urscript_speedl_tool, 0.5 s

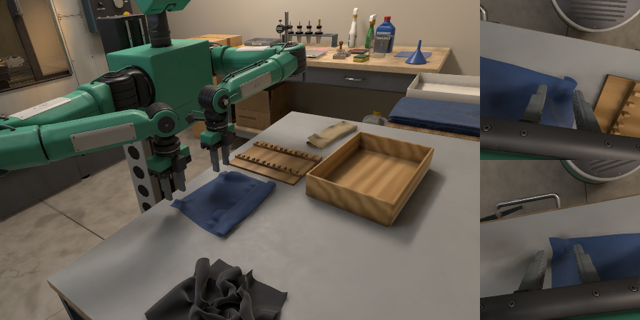R -206 469 707, -1 100 0, 57 0 82, 40. L -88 469 843, 0 100 -1, 58 1 82, 38. Base. Camera 514, -3 48 88, 100 6 0

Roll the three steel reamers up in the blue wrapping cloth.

speedl(in_tool([0.005, 0.014, 0.017, 0.00, 0.00, 0.00]), a=5) # right
rq_move(168) # right
speedl(in_tool([0.008, 0.027, 0.018, 0.00, 0.00, 0.00]), a=5) # left
rq_move(174) # left
set_base([0.000, 0.000, 0.000])
